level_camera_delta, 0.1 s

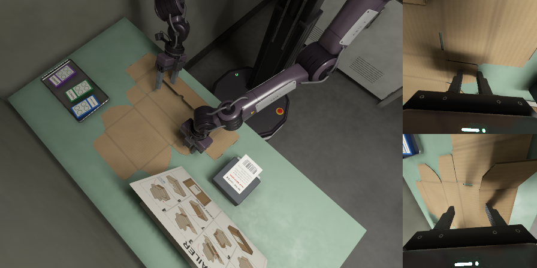R -126 843 511, -29 84 -47, 61 53 58, 69. L -32 885 268, -25 96 -11, 69 9 -72, 31. Base. Camera 902, 1 94 34, 100 -1 0

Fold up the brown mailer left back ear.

R502507502500500499501 L496489504502500502499 B500500500
